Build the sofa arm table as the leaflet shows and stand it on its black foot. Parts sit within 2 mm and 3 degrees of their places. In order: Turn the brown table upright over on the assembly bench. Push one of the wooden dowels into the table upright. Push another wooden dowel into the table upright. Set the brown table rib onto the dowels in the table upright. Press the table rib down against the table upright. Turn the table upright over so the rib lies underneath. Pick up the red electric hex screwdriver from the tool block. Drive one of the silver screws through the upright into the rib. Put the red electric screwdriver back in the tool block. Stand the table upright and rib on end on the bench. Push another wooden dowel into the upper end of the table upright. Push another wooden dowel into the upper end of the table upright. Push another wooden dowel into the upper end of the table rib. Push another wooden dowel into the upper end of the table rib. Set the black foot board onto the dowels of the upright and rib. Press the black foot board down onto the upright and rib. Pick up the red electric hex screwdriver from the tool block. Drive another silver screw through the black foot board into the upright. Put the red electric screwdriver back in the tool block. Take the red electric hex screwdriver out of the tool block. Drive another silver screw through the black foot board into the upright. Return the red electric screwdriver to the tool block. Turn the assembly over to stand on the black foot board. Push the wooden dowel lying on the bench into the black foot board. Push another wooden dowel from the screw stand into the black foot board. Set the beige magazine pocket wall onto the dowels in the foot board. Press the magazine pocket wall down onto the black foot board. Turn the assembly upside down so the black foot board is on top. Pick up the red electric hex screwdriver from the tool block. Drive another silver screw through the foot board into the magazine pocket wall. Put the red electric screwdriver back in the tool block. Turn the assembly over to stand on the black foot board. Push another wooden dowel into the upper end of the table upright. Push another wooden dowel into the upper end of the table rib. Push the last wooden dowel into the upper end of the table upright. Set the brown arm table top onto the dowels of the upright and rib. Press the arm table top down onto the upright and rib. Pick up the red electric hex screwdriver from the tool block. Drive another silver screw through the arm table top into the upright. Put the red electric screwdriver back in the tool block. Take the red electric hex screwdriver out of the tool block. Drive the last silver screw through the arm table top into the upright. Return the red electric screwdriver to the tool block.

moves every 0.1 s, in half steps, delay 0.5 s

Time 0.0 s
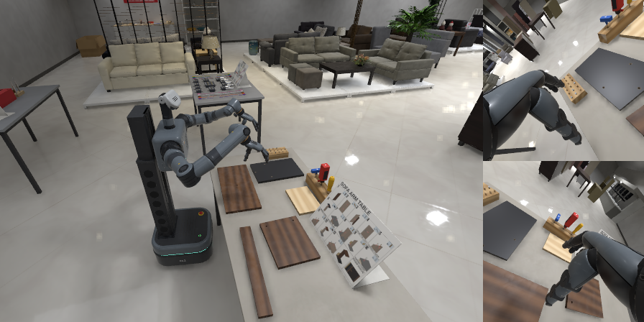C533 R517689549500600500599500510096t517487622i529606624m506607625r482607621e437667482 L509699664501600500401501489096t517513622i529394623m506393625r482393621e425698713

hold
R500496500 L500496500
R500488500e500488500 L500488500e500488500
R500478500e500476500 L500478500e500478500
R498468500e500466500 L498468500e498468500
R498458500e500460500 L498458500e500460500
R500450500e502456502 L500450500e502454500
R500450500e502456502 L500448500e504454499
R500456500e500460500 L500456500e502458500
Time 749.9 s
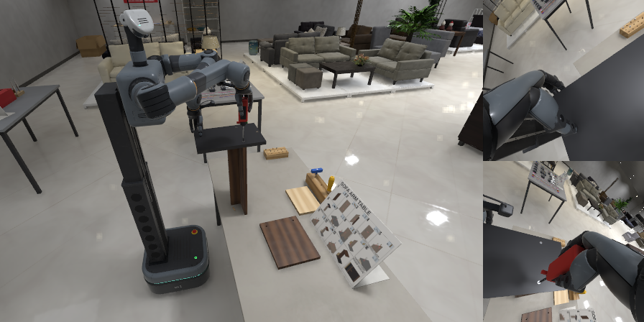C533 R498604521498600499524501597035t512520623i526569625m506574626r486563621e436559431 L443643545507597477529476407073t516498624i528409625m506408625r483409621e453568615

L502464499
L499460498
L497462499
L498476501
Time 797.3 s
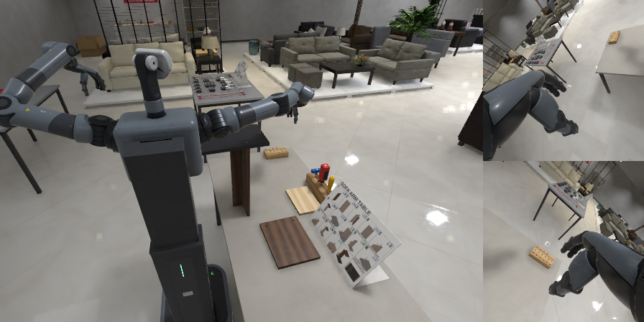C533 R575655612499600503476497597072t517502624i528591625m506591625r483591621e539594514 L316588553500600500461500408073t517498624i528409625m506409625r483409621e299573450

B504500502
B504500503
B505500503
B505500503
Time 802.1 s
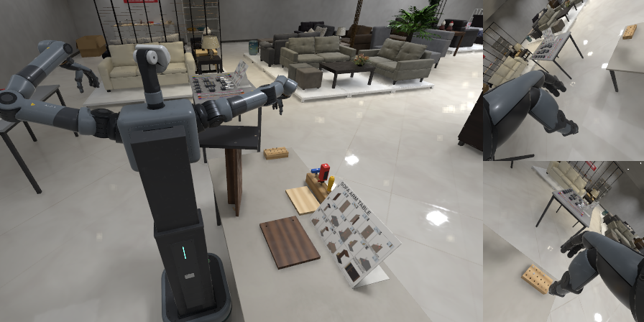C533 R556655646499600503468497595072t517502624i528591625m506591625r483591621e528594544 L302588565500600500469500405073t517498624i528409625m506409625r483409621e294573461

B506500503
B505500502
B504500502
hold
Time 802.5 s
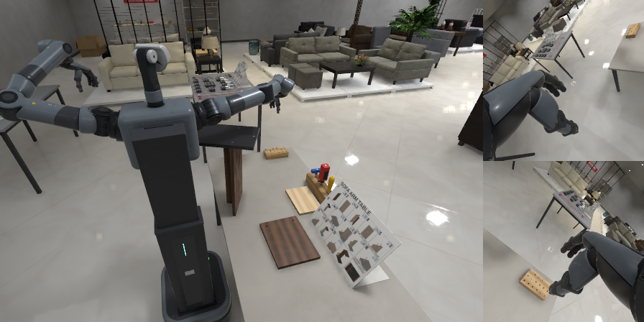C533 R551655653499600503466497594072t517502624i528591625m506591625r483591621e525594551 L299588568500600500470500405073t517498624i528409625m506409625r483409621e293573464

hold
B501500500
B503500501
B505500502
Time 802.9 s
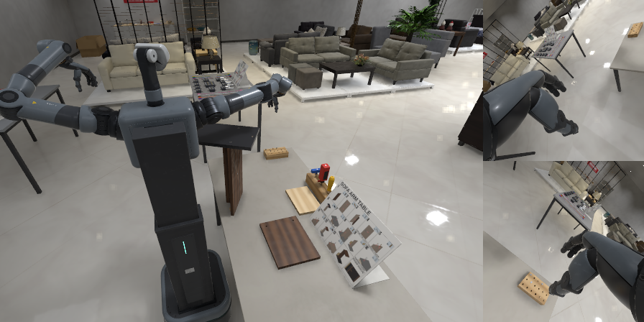C533 R549655656498600503465497594072t517502624i528591625m506591625r483591621e524594554 L298588569500600500471500404073t517498624i528409625m506409625r483409621e292573465

B506500503
B507500504
B509500505
B510500505
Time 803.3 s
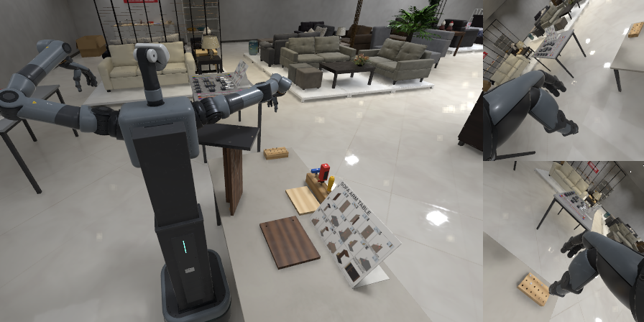C533 R549655657498600503465497594072t517502624i528591625m506591625r483591621e524594555 L298588570500600500471500404073t517498624i528409625m506409625r483409621e292573465

B510500505
B510500506
B510500506
B509500505
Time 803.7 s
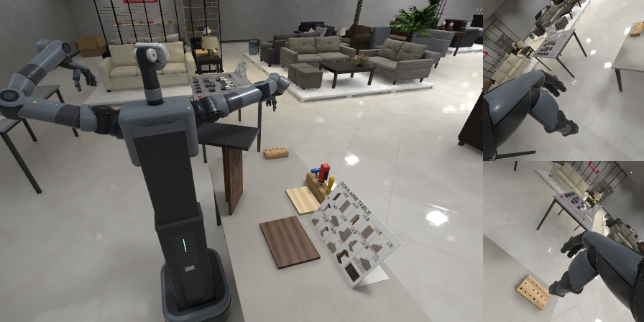C533 R546655661498600503464497593072t517502624i528591625m506591625r483591621e523594558 L296588571500600500472500404073t517498624i528409625m506409625r483409621e292573467

B509500504
B509500504
B507500504
B506500503
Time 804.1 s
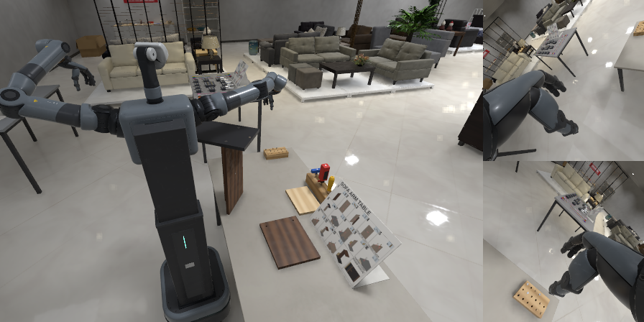C533 R542655667498600503463497593072t517502624i528591625m506591625r483591621e520594564 L293588574500600500474500404073t517498624i528409625m506409625r483409621e290573469

B505500502
B503500502
hold
B501500500
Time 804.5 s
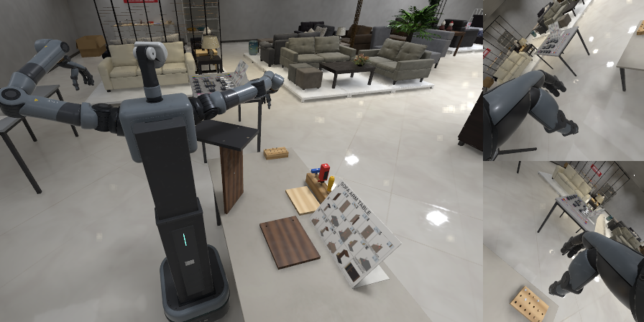C533 R538655673498600503462497592072t517502624i528591625m506591625r483591621e517594569 L291588576500600500475500403073t517498624i528409625m506409625r483409621e289573471

B502500500
B503500501
B505500502
B507500503
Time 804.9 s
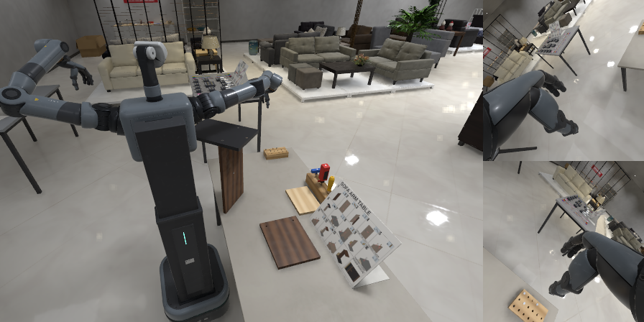C533 R536655675498600503461497592072t517502624i528591625m506591625r483591621e516594572 L289588577500600500476500403073t517498624i528409625m506409625r483409621e289573472

B507500505
B508500505
B509500506
B510500505
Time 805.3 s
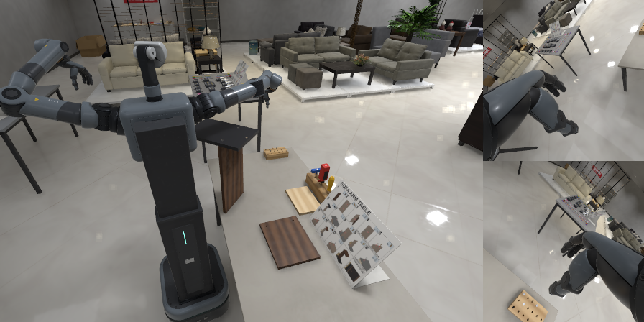C533 R535655677498600503461497592072t517502624i528591625m506591625r483591621e515594574 L289587577500600500476500403073t517498624i528409625m506409625r483409621e288573473

B510500506
B510500505
B510500505
B510500505
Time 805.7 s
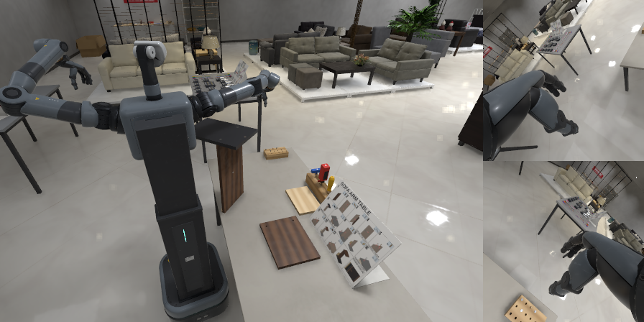C533 R532655681498600503460497591072t517502624i528591625m506591625r483591621e513594577 L287588579500600500477500403073t517498624i528409625m506409625r483409621e288573474

B509500505
B507500504
B506500503
B505500502
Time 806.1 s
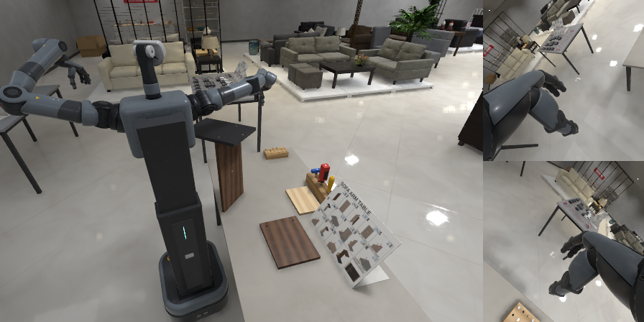C533 R527655688498600503458497591072t517502624i528591625m506591625r483591621e510594584 L283588581500600500479500402073t517498624i528409625m506409625r483409621e286573477

B504500502
hold
B503500501
B511500505
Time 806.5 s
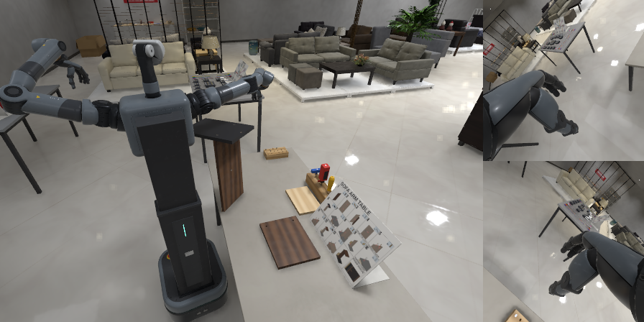C533 R523656693498600503457497590072t517502624i528591625m506591625r483591621e507594589 L281588583500600500480500402073t517498624i528409625m506409625r483409621e285573478

B523501511
B536501519
B548501524
R488506514 L488508516 B555502527
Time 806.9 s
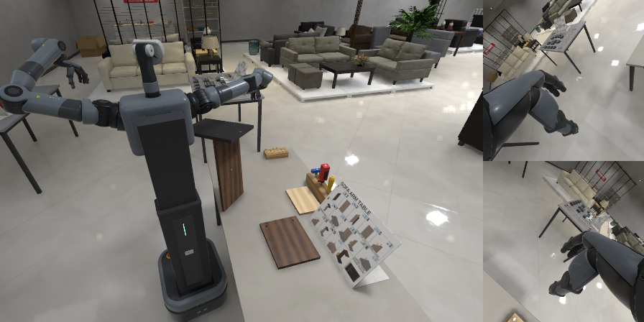C533 R522655694498600503456497590072t517502624i528591625m506591625r483591621e506594590 L280588583500600500481500402073t517498624i528409625m506409625r483409621e284573479

B560502531
B561502531
R502496496 B558502528
B552502525
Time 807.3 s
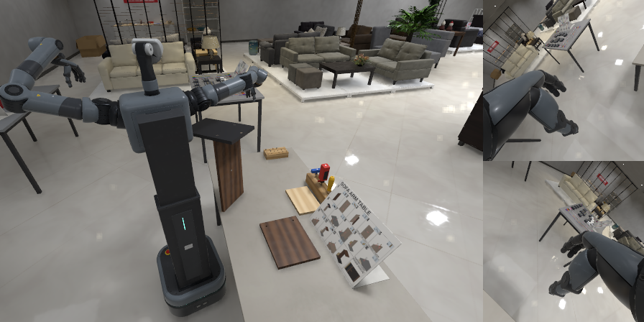C533 R506655712498600503452496588072t517502624i528591625m506591625r483591621e496594609 L271587589499600500486500401073t517498624i528409625m506409625r483409621e280573486

B543501520
B532501513
R508496492 B518500508
B506500501
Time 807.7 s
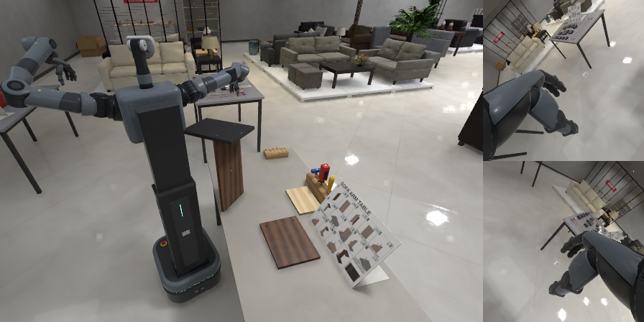C533 R473656746498600502444497583072t517502624i528591625m506591625r483591621e474594640 L250588601500600500495500400073t517498624i528409625m506409625r483409621e270573498

B500500495
B499500492
hold
B500500498
